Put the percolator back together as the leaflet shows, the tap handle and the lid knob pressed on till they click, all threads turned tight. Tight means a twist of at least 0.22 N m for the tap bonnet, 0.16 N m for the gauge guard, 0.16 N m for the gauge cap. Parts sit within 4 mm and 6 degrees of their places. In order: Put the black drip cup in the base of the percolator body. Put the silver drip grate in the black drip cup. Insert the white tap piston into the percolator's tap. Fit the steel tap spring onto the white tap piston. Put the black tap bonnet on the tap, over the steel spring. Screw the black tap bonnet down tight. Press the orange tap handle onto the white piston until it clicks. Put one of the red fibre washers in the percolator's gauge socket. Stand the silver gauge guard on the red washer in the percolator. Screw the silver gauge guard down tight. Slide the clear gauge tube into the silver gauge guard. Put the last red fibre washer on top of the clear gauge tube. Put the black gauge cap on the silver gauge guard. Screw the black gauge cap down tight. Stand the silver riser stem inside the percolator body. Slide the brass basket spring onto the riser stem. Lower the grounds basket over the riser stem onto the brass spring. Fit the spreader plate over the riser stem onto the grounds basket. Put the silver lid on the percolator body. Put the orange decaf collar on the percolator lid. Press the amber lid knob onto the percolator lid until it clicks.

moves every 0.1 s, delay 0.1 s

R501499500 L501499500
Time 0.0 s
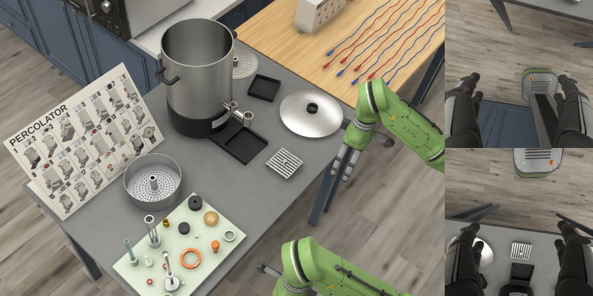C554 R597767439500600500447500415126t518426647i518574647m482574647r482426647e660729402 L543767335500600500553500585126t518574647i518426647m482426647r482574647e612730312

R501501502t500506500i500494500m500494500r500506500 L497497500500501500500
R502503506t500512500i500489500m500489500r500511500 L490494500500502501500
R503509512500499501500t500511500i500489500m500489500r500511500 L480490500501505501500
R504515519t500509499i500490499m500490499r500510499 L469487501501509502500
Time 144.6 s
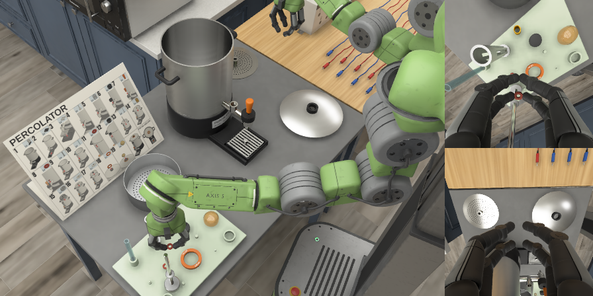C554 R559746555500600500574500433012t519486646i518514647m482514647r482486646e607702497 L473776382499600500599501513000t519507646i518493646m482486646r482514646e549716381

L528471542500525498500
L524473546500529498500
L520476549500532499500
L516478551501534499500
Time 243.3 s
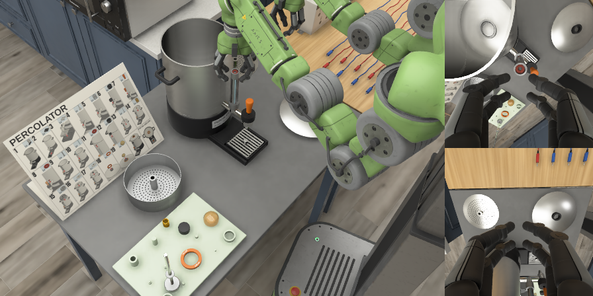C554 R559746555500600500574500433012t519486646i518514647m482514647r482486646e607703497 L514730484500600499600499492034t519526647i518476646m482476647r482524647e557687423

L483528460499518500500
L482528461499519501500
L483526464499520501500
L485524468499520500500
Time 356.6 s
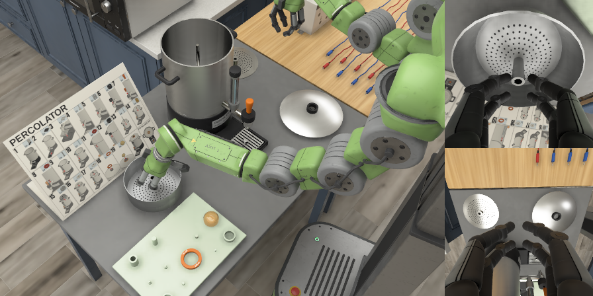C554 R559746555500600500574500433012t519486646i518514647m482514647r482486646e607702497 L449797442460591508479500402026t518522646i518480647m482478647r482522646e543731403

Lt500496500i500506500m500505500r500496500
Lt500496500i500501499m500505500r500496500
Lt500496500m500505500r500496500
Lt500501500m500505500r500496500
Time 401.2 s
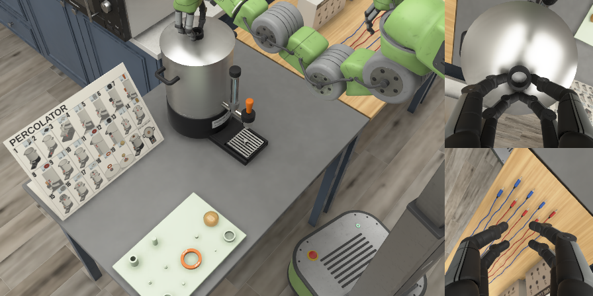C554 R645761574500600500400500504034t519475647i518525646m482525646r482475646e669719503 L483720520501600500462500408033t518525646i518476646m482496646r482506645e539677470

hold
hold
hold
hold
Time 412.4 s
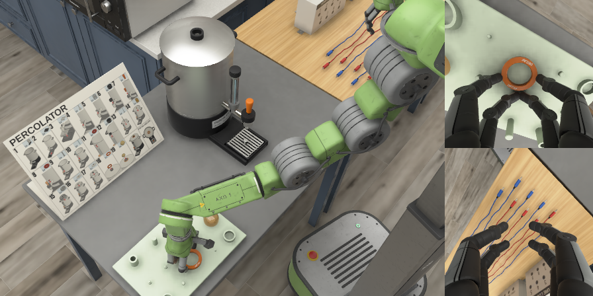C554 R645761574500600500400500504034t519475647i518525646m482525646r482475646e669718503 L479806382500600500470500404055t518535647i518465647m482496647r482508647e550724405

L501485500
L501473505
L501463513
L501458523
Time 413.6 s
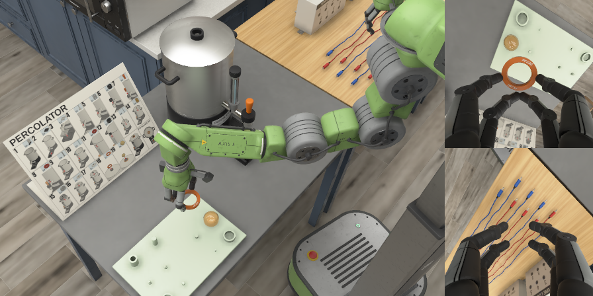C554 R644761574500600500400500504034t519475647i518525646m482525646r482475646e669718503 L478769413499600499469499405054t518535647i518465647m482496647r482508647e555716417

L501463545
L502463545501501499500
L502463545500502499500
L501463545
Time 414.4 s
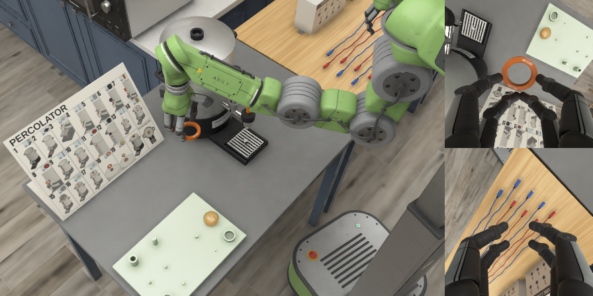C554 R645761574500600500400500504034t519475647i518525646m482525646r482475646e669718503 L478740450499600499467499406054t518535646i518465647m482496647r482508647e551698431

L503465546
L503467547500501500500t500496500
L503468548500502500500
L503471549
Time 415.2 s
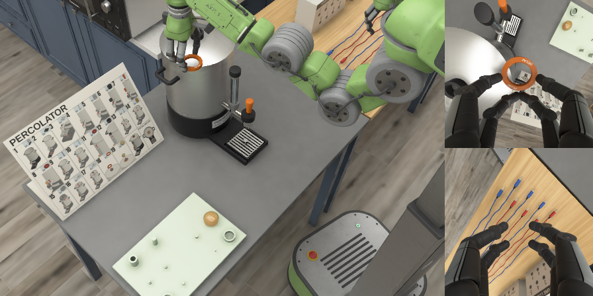C554 R645761574500600500400500504034t519475647i518525646m482525646r482475646e669718503 L480716490500600499463499407054t518535647i518465647m482496647r482508647e543677452

L506490553
L506495548501501501500i500507499m500507497r500493497
L505500540t500495499m500508497
L503505527t500494499i500509499m500509496r500492497
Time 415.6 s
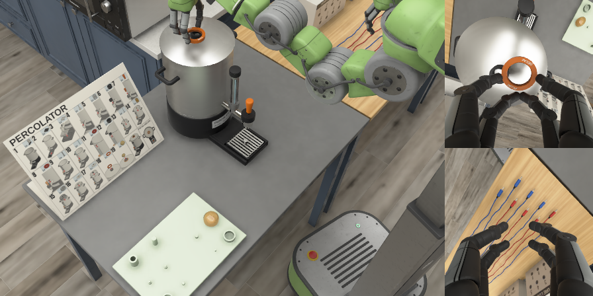C554 R645761574500600500400500504034t519475647i518525646m482525646r482475646e669718503 L482711512501600499462499407054t518535647i518465647m482496647r482508647e539669465

L502509514t500493499m500510496r500491497
L501509504i500510499r500491496
Lt500495499i500508499m500508496r500492497
Lt500496499i500506499m500506497r500494497
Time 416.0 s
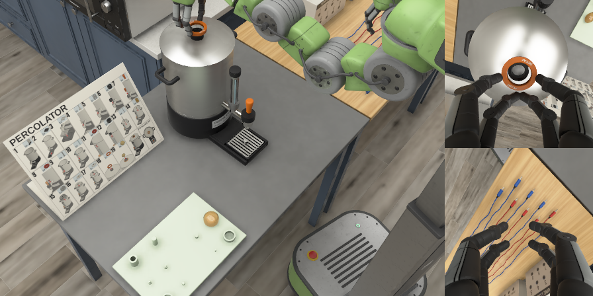C554 R645761574500600500400500504034t519475647i518525646m482525646r482475646e669718503 L482714520500600499462499408053t518534647i518465647m482496647r482508647e539669470

L501499499
hold
Lr500494498
hold
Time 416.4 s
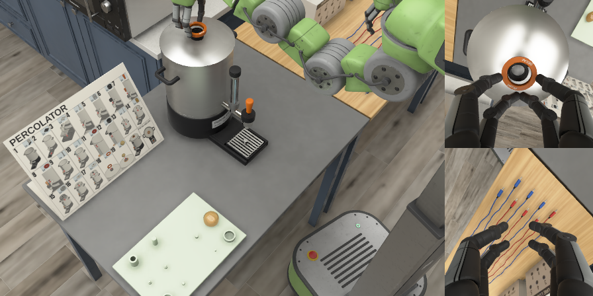C554 R645761574500600500400500504034t519475647i518525646m482525646r482475646e669718503 L482715520500600500462500408054t518535646i518465647m482496647r482508647e539669470

hold
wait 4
L502499498
hold
hold
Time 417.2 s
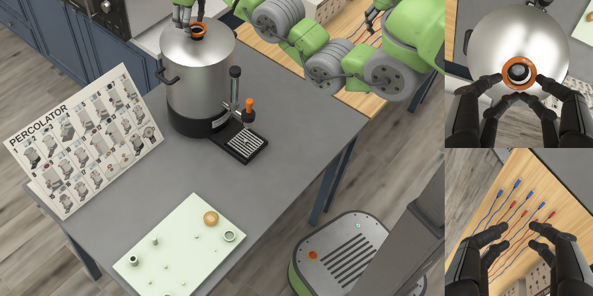C554 R645761574500600500400500504034t519475647i518525646m482525646r482475646e669718503 L482715520500600500462500408054t518535646i518465647m482496647r482508647e539670470

hold
L502501499
L502502499
L502503500
L502502500
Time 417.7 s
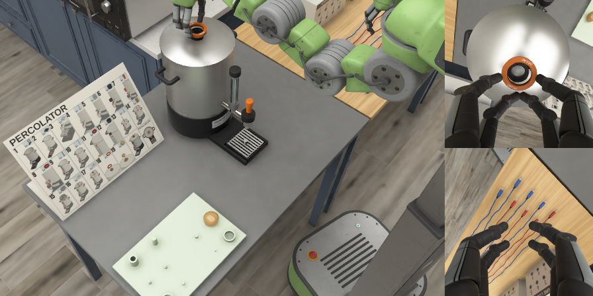C554 R645761574500600500400500504034t519475647i518525646m482525646r482475646e669718503 L482715520500600500462500408054t518535646i518465647m482496647r482508647e539670470

hold
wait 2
L502500498
L502503499501500499500
L501505499
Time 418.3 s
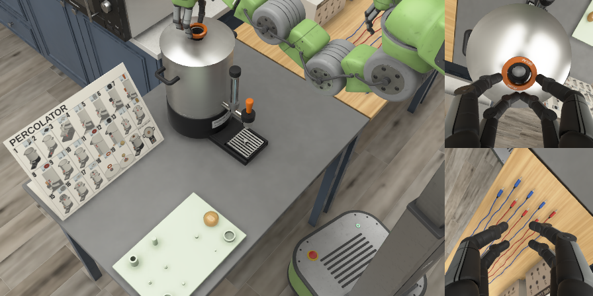C554 R645761574500600500400500504034t519475647i518525646m482525646r482475646e669718503 L482716520500600500462500408054t518535646i518465647m482496647r482508647e539671470

L501505499
L501505499
L502505499
L502504498
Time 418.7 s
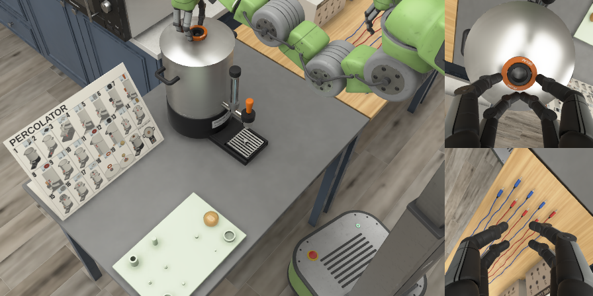C554 R645761574500600500400500504034t519475647i518525646m482525646r482475646e669718503 L482718520501600501462501408054t518535646i518465647m482496647r482508647e539672470

hold
L501500499
L501499499
hold
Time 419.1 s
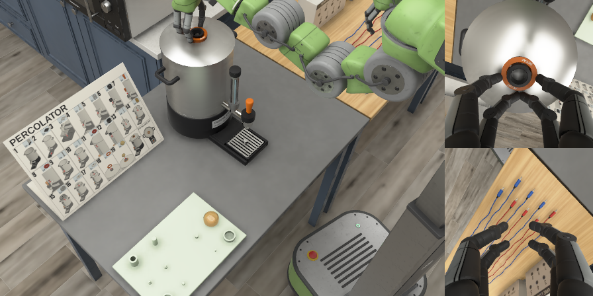C554 R645761574500600500400500504034t519475647i518525646m482525646r482475646e669718503 L482720520501600501462501408054t518535646i518465647m482496647r482508647e539673469

Lt500498500i500504500m500504499r500496499
Lt500499500i500501500m500501500r500499500
Lt500501500i500499500m500499500r500501500
Lt500501500i500498500m500499500r500502500
Lt500502500i500498500m500498500r500502500
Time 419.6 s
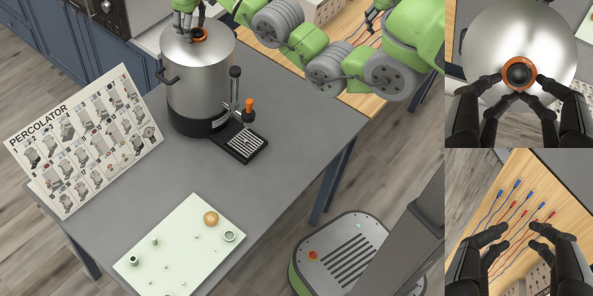C554 R645761574500600500400500504034t519475647i518525646m482525646r482475646e669718503 L482720520501600501462501408056t518536647i518464647m482495648r482509647e539673469

Lt500503500i500497500m500497500r500503500
Lt500507500i500493500m500490500r500510500
Lt500512500i500488500m500479499r500520499
Lt500511500i500489500m500474499r500526499
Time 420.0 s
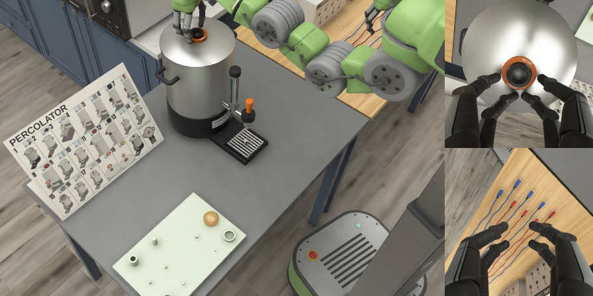C554 R645761574500600500400500504034t519475647i518525646m482525646r482475646e669718503 L482720520501600501462501408063t518539647i518460647m482491647r482513647e539673469

Lt500506500i500494500m500474500r500523500
Lt500501500i500499500m500481500r500514500
Lt500497500i500502500
Lt500496500i500504500
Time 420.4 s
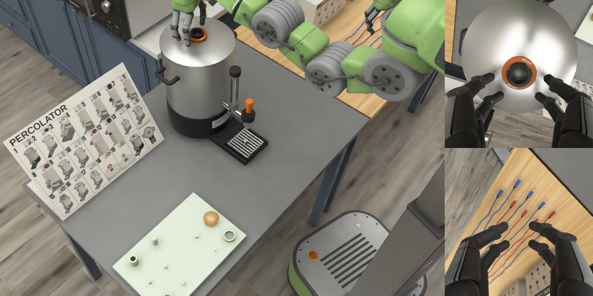C554 R645761574500600500400500504034t519475647i518525646m482525646r482475646e669718503 L482720520501600501462501408083t518549647i518451647m482462647r482540647e539673469

Lt500495500i500505500
Lt500496500i500505500
Lt500496500
Lt500498500
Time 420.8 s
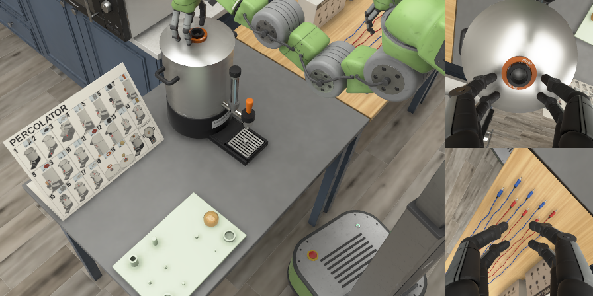C554 R645761574500600500400500504034t519475647i518525646m482525646r482475646e669718503 L482720520501600501462501408073t518544647i518455647m482458647r482542647e539673469

hold
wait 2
L502491499t500496500i500504500m500504500r500496500
L501483497
L500479490t500499500i500502500m500502500r500498500
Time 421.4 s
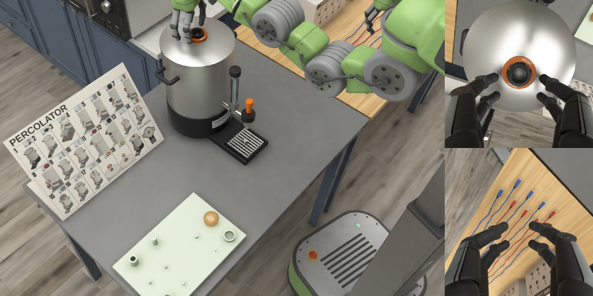C554 R645761574500600500400500504034t519475647i518525646m482525646r482475646e669718503 L482718520501600501462501408066t518540647i518459647m482460647r482540647e539672469

L498482480t500495499i500508499m500508499r500492499e498497492
L495487467500500501500t500498500i500502500m500502500r500498500
L492492454500501502500t500499500m500499500r500501500
L492498446i500498500m500497500r500503500
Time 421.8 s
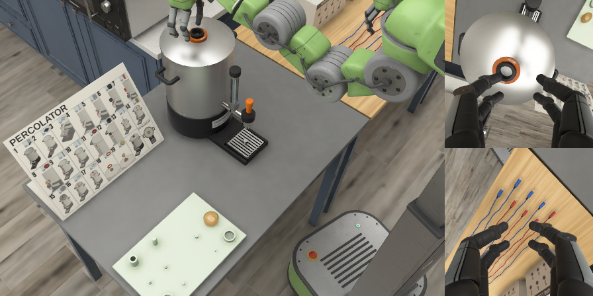C554 R645761574500600500400500504034t519475647i518525646m482525646r482475646e669718503 L481712511499600501462501408057t518537646i518464647m482464647r482535647e539671465

L493504442500502501500t500501500
L495512442500502501500
L498518444501502502500
L500524446500503502500
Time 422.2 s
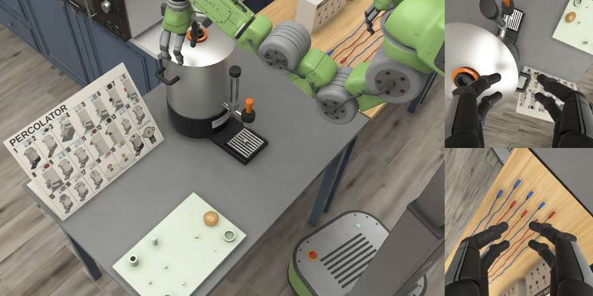C554 R645761574500600500400500504034t519475647i518525646m482525646r482475646e669718503 L478714488497600502459501409060t518538647i518462647m482462646r482538647e542677452

L502528448500503501500
L504533451499503500500
L505536453499503500500
L506538455499503500500
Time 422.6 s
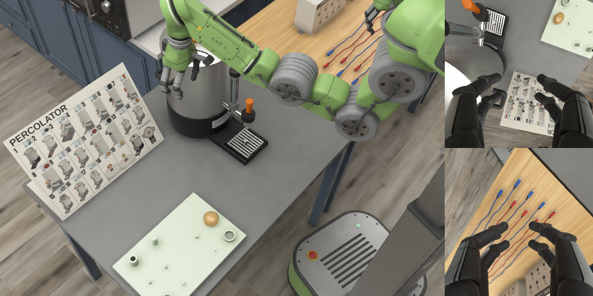C554 R645761574500600500400500504034t519475647i518525646m482525646r482475646e669718503 L478726468495600503455501410060t518538647i518462647m482462646r482538647e548690440

L507539457500503500500
L509540459499503499500
L510541459499503499500
L511541460499503499500
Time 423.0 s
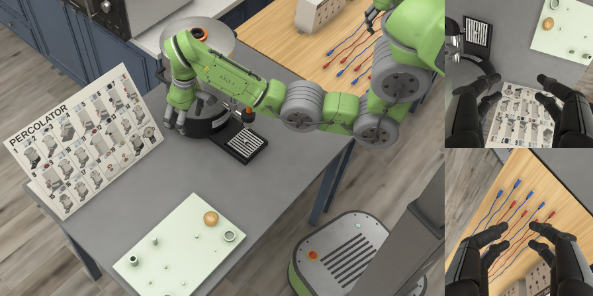C554 R645761574500600500400500504034t519475647i518525646m482525646r482475646e669718503 L481743451495600503452500413060t518538647i518462647m482462646r482538647e554704431

L511541461499502499500
L513541462498502499500
L514541462498502499500
L515541462499502499500
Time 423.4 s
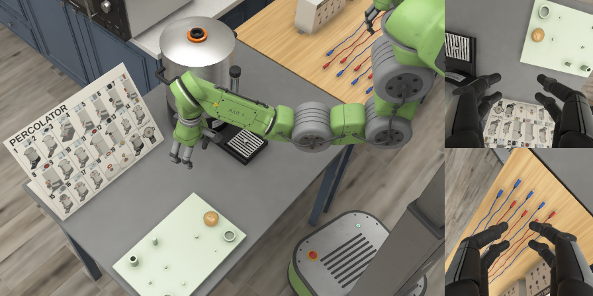C554 R645761574500600500400500504034t519475647i518525646m482525646r482475646e669718503 L485760435497600502449500414060t518538647i518462647m482462646r482538647e560716425

L515542462499502499500
L515542464499501499500
L514543467499501499500
L512542473
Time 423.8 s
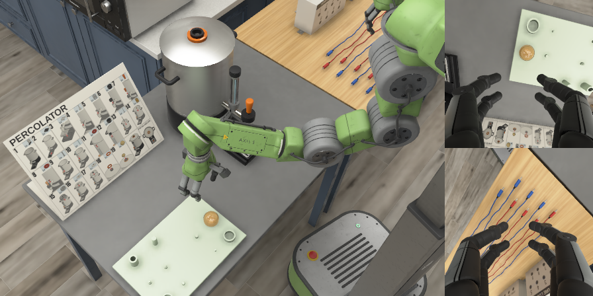C554 R645761574500600500400500504034t519475647i518525646m482525646r482475646e669718503 L491777420499600501447501415060t518538647i518462647m482462646r482538647e567725420

L510540480499500500500
L506532488
L503522494499500500500
L501511498
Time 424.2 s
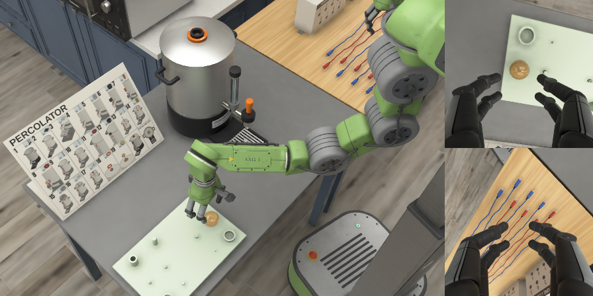C554 R645761574500600500400500504034t519475647i518525646m482525646r482475646e669718503 L494793412500600501446501416060t518538647i518462647m482462646r482538647e571731418

hold
hold
hold
hold
L501499500
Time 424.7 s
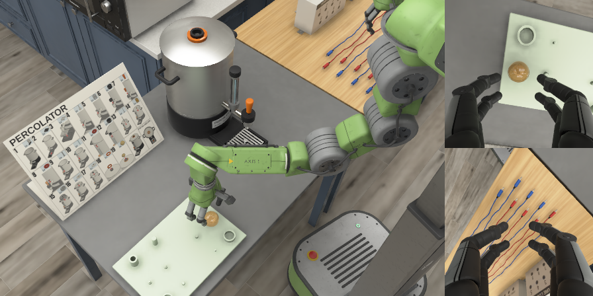C554 R645761574500600500400500504034t519475647i518525646m482525646r482475646e669718503 L494795412500600500446500416060t518538647i518462647m482462646r482538647e571731418

L500499501
hold
hold
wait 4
L501506499
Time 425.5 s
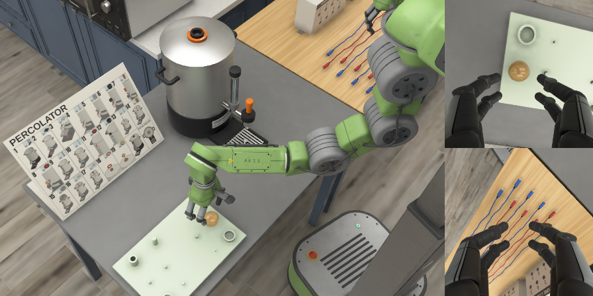C554 R645761574500600500400500504034t519475647i518525646m482525646r482475646e669718503 L494794413500600500446500416060t518538647i518462647m482462646r482538647e571731418

L501513500
L501517500
L501517500
L501515499
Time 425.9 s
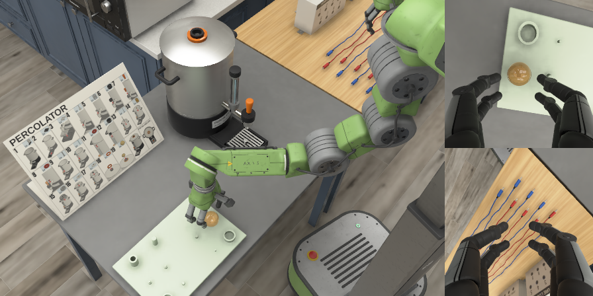C554 R645761574500600500400500504034t519475647i518525646m482525646r482475646e669718503 L494800413501600500446500416060t518538647i518462647m482462646r482538647e571732418

L501513499500500501500
L501508499
hold
L501499500
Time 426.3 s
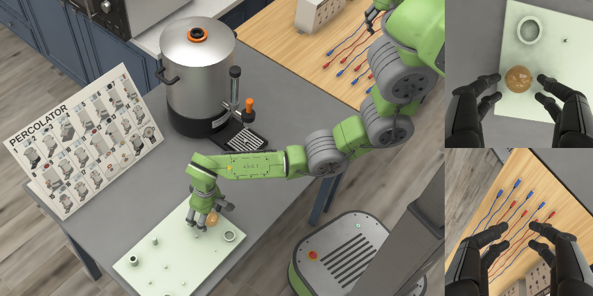C554 R645761574500600500400500504034t519475647i518525646m482525646r482475646e669718503 L494805412500600500446500416060t518538647i518462647m482462646r482538647e571734418

Lt500497500i500503500m500503500r500497500
Lt500495500i500505500m500505500r500495500
Lt500495500i500505500r500495500
Lt500495500i500505500m500505500r500495500
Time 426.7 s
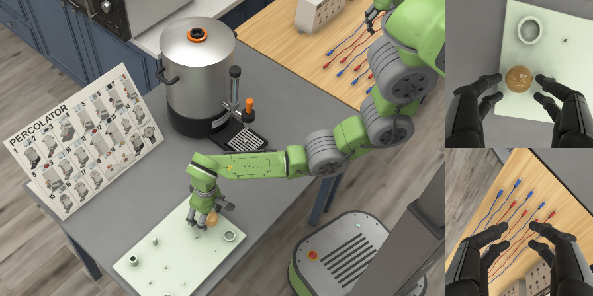C554 R645761574500600500400500504034t519475647i518525646m482525646r482475646e669718503 L494805413500600500446500416053t518534647i518465647m482465646r482535647e571734418

Lt500495500i500505500m500505500r500495500
Lt500495500i500505500m500505500r500495500
Lt500495500i500505500m500505500r500495500
Lt500500499i500501500m500505500r500495500
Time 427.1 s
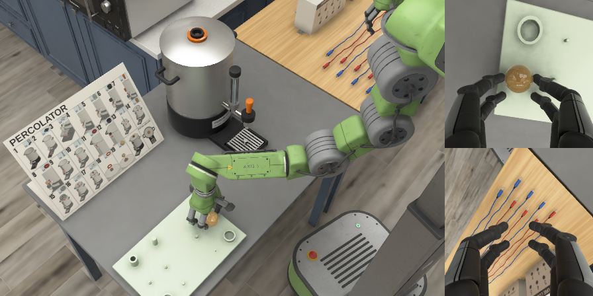C554 R645761574500600500400500504034t519475647i518525646m482525646r482475646e669718503 L494805413500600500446500416044t518529647i518470647m482470647r482529647e571734418

Lt500501500m500505500r500495500
Lm500505500r500495500
Lm500505500r500495500
Lm500505500r500495500
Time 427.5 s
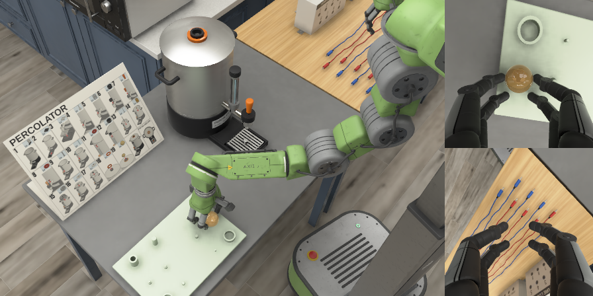C554 R645761574500600500400500504034t519475647i518525646m482525646r482475646e669718503 L494805413500600500446500416045t518530647i518470647m482476647r482523647e571734418

Lm500505500r500495500
Lm500505500r500495500
Lm500505500r500495500
Lm500505500r500495500
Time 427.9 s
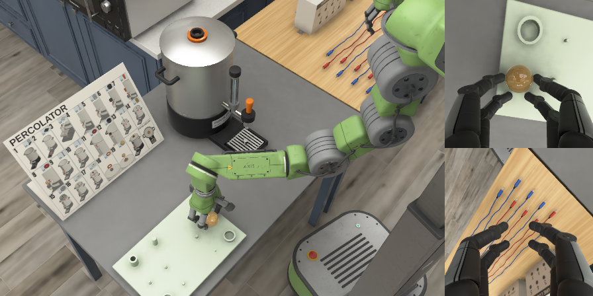C554 R645761574500600500400500504034t519475647i518525646m482525646r482475646e669718503 L494805413500600500446500416045t518530647i518470647m482482647r482517647e571734418

Lm500505500r500495500
Lm500505500r500495500
Lm500505500r500495500
Lm500505500r500495500
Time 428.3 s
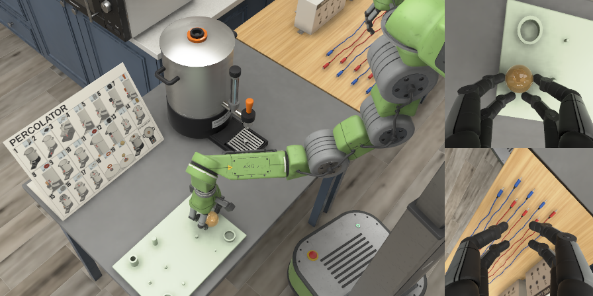C554 R645761574500600500400500504034t519475647i518525646m482525646r482475646e669718503 L494805413500600500446500416045t518530647i518470647m482488647r482512647e571734418

Lm500505500r500495500
Lm500505500r500495500
Lt500498499i500502499m500501499r500498499
Lt500485496i500521494m500517491r500483491
Lt500473490i500537484m500532478r500468477
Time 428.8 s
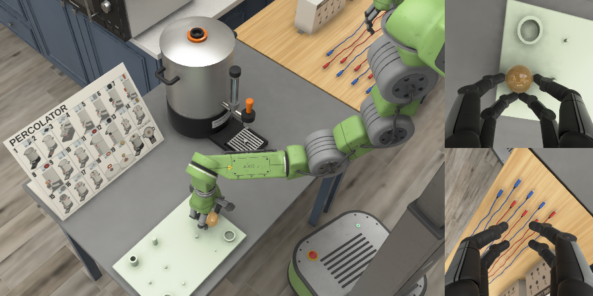C554 R645761574500600500400500504034t519475647i518525646m482525646r482475646e669718503 L494805413500600500446500416042t518529646i518471646m482494646r482506646e571734418

Lt500466485i500547475m500540468r500460467
Li500546476m500539469r500461469
Lt500467485
Li500546476m500539470
hold
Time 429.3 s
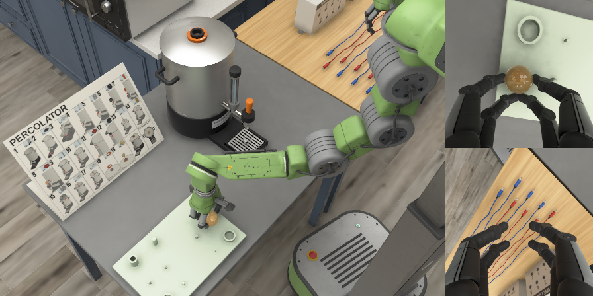C554 R645761574500600500400500504034t519475647i518525646m482525646r482475646e669718503 L494805413500600500446500416039t518527646i518472646m482495645r482504645e571734418

hold
L501489500
L500478501
L498465506
L495457513
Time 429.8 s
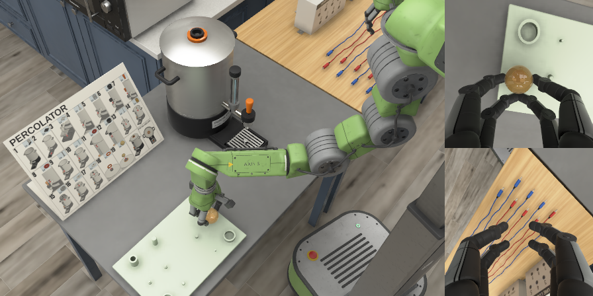C554 R645761574500600500400500504034t519475647i518525646m482525646r482475646e669718503 L494799413499600500446500416039t518527646i518472646m482495645r482504645e571733418

L492453521
L489452527
L488453532
L488454535
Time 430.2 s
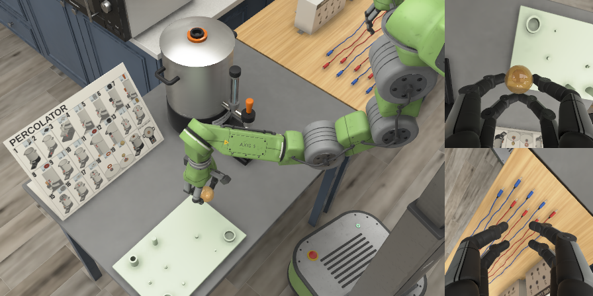C554 R645761574500600500400500504034t519475647i518525646m482525646r482475646e669718503 L490780422499600500446499416039t518527646i518472646m482495645r482504645e568727420

L488455537
L488455537
L489455537
L490455537
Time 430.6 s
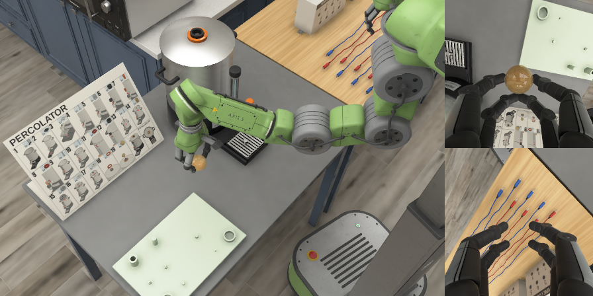C554 R645761574500600500400500504034t519475647i518525646m482525646r482475646e669718503 L485762437499600499446499416039t518527646i518472646m482495645r482504645e561718425

L492455537
L493455537
L494455538
L495457539
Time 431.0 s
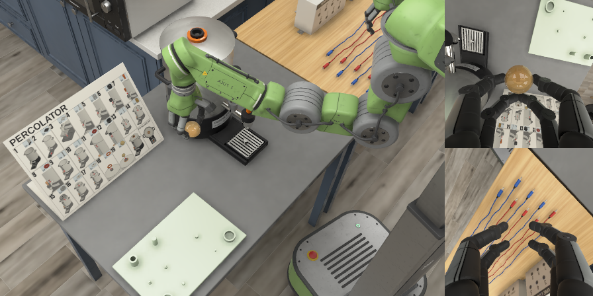C554 R645761574500600500400500504034t519475647i518525646m482525646r482475646e669718503 L481744453500600500446499416039t518527646i518472646m482495645r482504645e554705431

L496458540
L497459542
L498461544
L499463546
